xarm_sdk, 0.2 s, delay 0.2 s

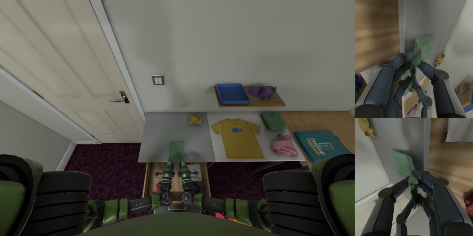R 326 -33 871, 72 14 -67, -68 -1 -73, 0, tips 0 -7 147, 12 5 147, -12 8 148. L 324 45 871, 73 -12 -68, 68 1 73, 0, tips 0 7 147, 12 -7 148, -12 -8 149. Base. Head 0 55. Camera 103 0 1760, 57 0 -82, 0 -100 0
right.set_servo_cartesian([325.8, -32.8, 871.4, -132.6, 5.3, -83.5])
right.set_gripper_position(0)
right.move_thumb(0.0, -7.1, 146.6)
right.move_index(11.5, 5.4, 147.4)
right.move_middle(-11.5, 8.4, 148.1)
left.set_servo_cartesian([324.4, 44.5, 870.7, 132.9, 5.3, 85.3])
left.set_gripper_position(0)
left.move_thumb(0.0, 7.4, 147.3)
left.move_index(11.5, -6.9, 147.7)
left.move_middle(-11.5, -7.6, 148.9)
base.move(0.0, 0.0, 0.0)
head.move(-0.1, 55.0)

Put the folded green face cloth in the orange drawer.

right.set_servo_cartesian([315.7, -37.3, 929.0, -150.0, 7.0, -85.3])
right.move_thumb(0.0, 10.3, 138.0)
right.move_index(11.5, -6.7, 141.6)
right.move_middle(-11.5, -7.5, 141.2)
left.set_servo_cartesian([315.5, 42.6, 928.2, 150.4, 7.1, 86.9])
left.move_thumb(0.0, -10.6, 138.4)
left.move_index(11.5, 5.2, 142.2)
left.move_middle(-11.5, 8.6, 141.7)
base.move(-0.1, 0.0, 0.0)
